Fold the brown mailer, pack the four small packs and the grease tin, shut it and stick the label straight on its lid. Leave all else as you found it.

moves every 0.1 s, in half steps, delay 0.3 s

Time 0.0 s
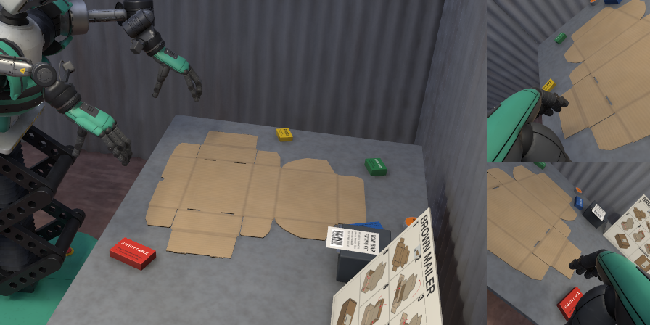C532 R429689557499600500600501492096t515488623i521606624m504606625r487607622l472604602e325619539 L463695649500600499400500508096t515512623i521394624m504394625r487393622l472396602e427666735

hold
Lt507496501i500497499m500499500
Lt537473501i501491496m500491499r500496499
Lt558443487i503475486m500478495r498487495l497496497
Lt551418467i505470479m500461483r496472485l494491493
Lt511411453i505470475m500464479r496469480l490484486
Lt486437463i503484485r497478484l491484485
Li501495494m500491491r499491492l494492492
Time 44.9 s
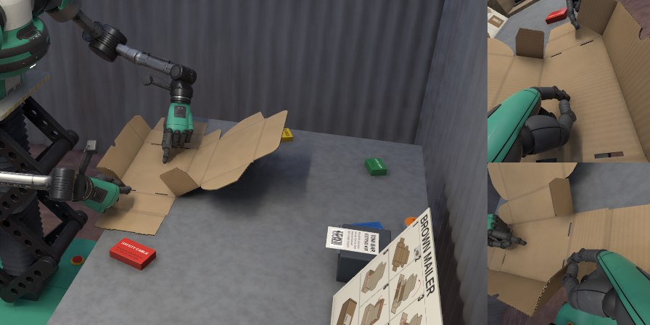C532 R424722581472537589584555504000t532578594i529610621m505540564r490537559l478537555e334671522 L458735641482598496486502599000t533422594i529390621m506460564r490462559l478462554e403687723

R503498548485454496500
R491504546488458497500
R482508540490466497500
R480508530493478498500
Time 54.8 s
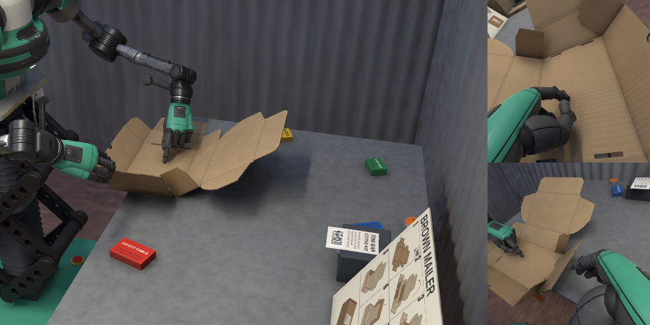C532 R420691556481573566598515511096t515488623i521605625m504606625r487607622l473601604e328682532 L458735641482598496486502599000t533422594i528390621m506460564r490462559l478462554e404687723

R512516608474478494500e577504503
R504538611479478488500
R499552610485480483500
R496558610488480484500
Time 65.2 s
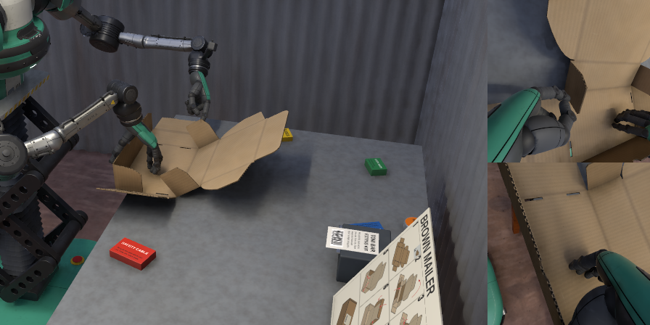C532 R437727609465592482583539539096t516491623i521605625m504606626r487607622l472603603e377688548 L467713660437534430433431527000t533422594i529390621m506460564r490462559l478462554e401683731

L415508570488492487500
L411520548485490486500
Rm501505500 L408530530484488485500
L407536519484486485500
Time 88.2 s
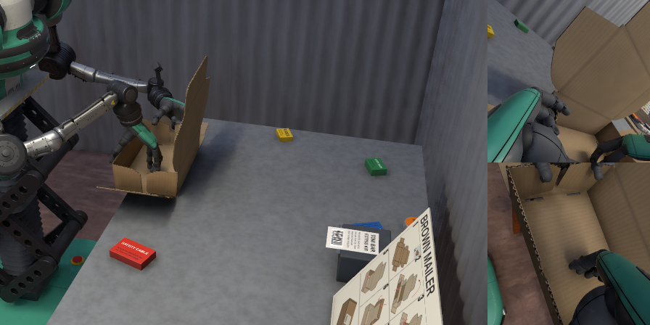C532 R437727609465592483583539540096t516491622i521605625m504606625r487607622l472603603e377688548 L460718647483511402401499517051t521500625i518410627m507456573r491460565l479461558e363701717

hold
hold
hold
hold
hold
hold
hold
Rm500501501
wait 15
Rm501501500
hold
R495512496
R494496499
R492476503498502507500t499500500
R496446505t499497501m500499501
R498426507t500496501m499499500 L501514502
R499414506
R499414506t500499500e541470495 L501516502
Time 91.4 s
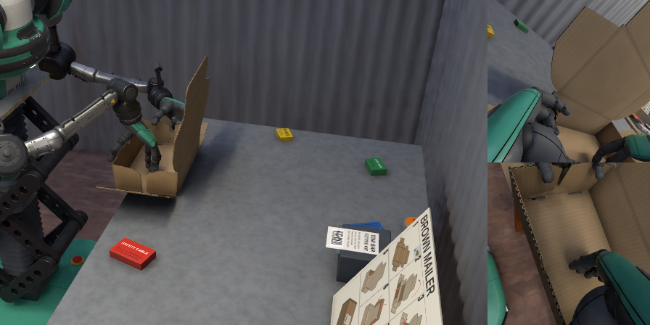C532 R435725609463591482582541539096t516492622i521605625m505608625r487607622l472603603e378688548 L460718647483511402401499517051t521500625i518410627m507456573r491460565l479461558e363701717

R500444503e526482498
Re502510516
R504494499503498500500t500503501i500497501m500497500r500497500l500497501e491518519
R515460489507486490500t500508501i500491501m500491500r500492500l500493504e502488486
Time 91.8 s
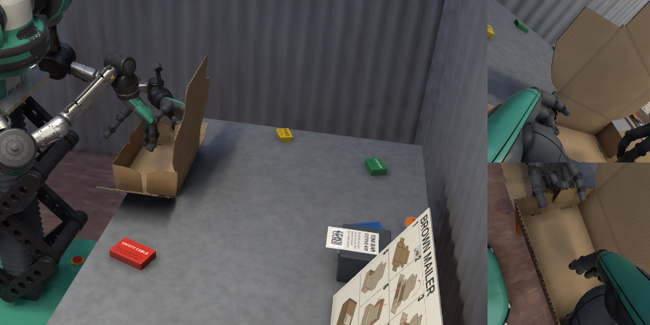C532 R434707611462591482583542538096t515488623i521605625m504606625r487607622l472603603e384684548 L460718647483511402401499517051t521500625i518410627m507456573r491460565l479461558e363701717

R521424475512474476500t500512501i500488501m500488500r500488500l500490505e504466455
R517432443512466469500t500511500i500489499m500488500r500489500l500489504e473470433
R511462413508464467500t500511500i500491499m500488500r500488500l500491503
R504490388504464465500t500502500i500501500m500499500r500493500l500498501
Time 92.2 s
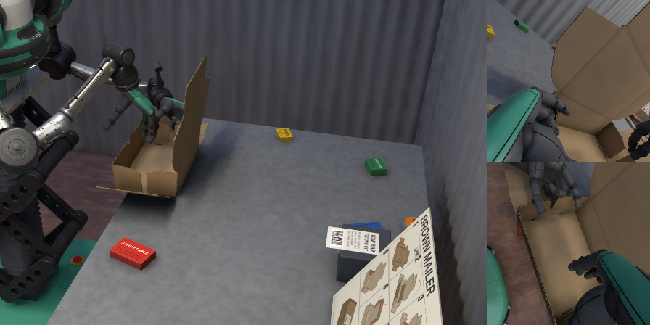C532 R435701610466592483582538543096t515491624i521601626m504603625r487603622l473599605e385684549 L460718648483511402401499517051t521500625i518410627m507456573r491460565l479461558e363701717

R499506374501464464500t500508500i500497500m500497500r500493500l500498500
R496512369501466464500t500505500i500495500m500496500r500498500
R497514371501466464500i500496500m500495500r500497500
R501516383500470466500t499500500m500499500e377440464
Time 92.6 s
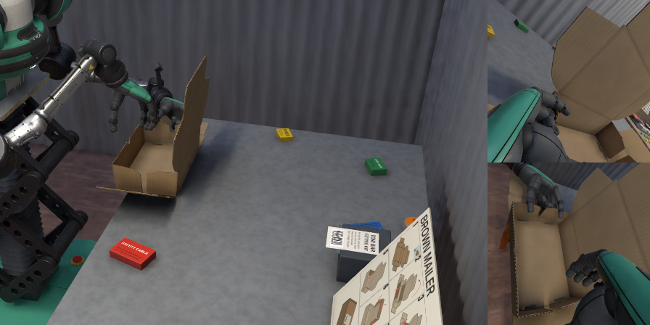C532 R439691593495598483574515566070t515504624i521589625m504589625r487589622l472588609e372678532 L460718648483511402401499517051t521500625i518410627m507457573r491460565l479461558e363701717

R503518396500474466500t500505500i500498500m500499500e403484499
R507532405506476461500t500501500i500498500m500498500e418532530
R513552409513478456500t500504500m500498500e433568554
R517564411517480453500t500499500m500498500
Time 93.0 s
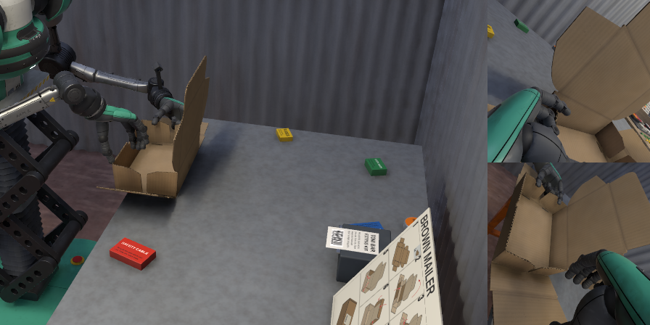C532 R439693566525596487556497583063t515508624i521586625m504587625r488586622l472587609e342664517 L460718648483511402401499517051t521500625i518410627m507456573r491460565l479461558e363701717

R517566415518482450500 L502516499
R522570442516486454500t500498500
R527576476514494465500
R529568509509500476500
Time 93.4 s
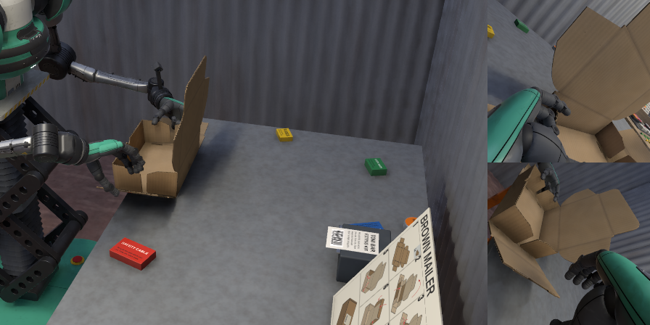C532 R442702547556583502536473589059t515511624i521584625m504585625r488585622l472587609e328676528 L460718648483511402401499517051t521500625i518410627m507456573r491460565l479461558e363701717

R527550527504500482500
R524518549502500489500
R522484571e492508513
R519466583496500501500e485498503
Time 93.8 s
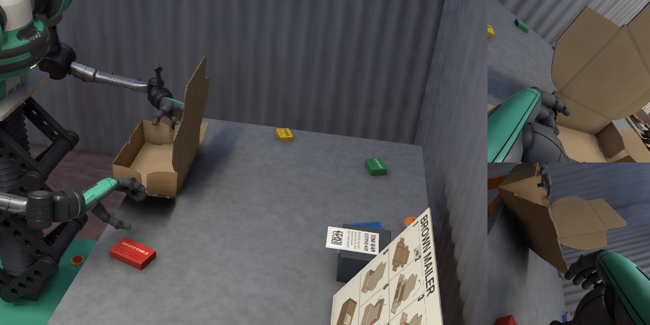C532 R447714539575565514522456587060t515510624i521584625m504584625r488585622l472587609e333691541 L460718647483511402401499517051t521500625i518410627m507456573r491460565l479461558e363701717

R519468593492500503500m502501500
R518476596489500505500
R518484596483498507500i500502500m505500501
R521482589482498506500i500501500
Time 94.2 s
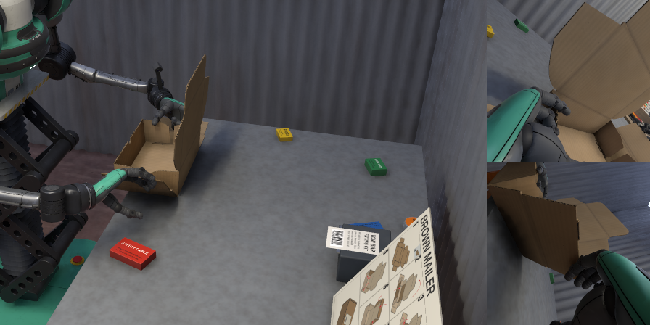C532 R452714550580558515518453586059t515510624i521583626m502583625r487585622l472587609e332693545 L460718647483511402401499517051t521499625i518410627m507456573r491460565l479461558e364701717

R519484583485498503500 L500516500
R516494580491500501500
R514506577496500501500
R513520565m499500500
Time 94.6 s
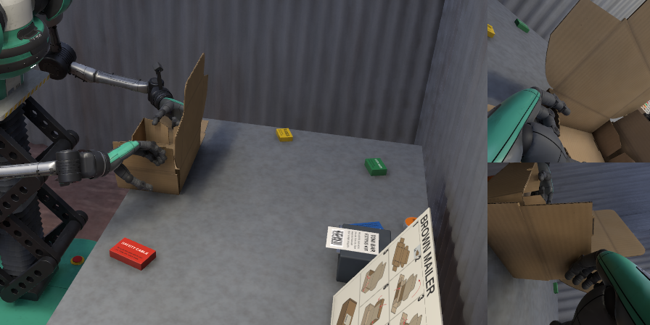C532 R456708573578562509520462590060t515510624i521585626m505585626r487585622l472587609e333692543 L460718648483511402401499517051t521499625i518410626m507456573r491460565l479461558e363701717

R510534555
R508542541i501506500
R507544527503498500500t500501500i501504500m499499499l500499500
R505540514497498502500t500503500i501499500r500498500l500498500
